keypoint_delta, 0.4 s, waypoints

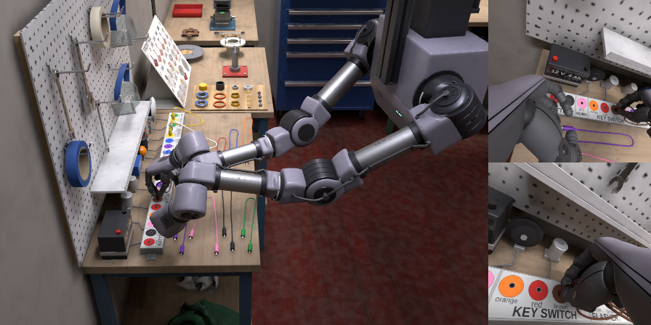R -261 946 1231, -10 99 -1, -93 -10 36, 2, tips 13 40 124, 21 56 125, 5 57 126, -12 43 56, -28 40 51. L -188 876 1053, 14 56 82, 84 -51 20, 11, tips 15 -28 108, 22 -64 109, 5 -44 74, -11 -40 66, -27 -38 59. Base. Camera 1000, 0 56 83, 100 0 0

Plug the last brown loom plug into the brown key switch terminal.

R508519500498500502506501498t506534482i499483492m500480490r500500500l500500500 L502501500496502499503497501t500501500i500499500m500500500r500499499l500500500 B500500500
